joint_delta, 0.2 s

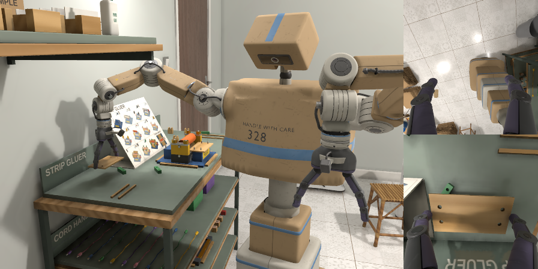R joints 26 115 -56 80 -64 27 57, 139 -713 892, 0 -1 -100, 98 21 0, 126, tips 0 -81 142, 0 81 142. L joints 125 27 -106 101 -84 29 -109, 391 219 995, 0 0 -100, 0 -100 0, 126, tips 0 75 146, 0 -74 147. Torso joints 441. Base. Camera 1178 334 1354, -84 -48 -24, -49 87 -1

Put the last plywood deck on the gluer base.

R589594448653494492518500t500506502i500490504 L500500500500500499500500 B500500500
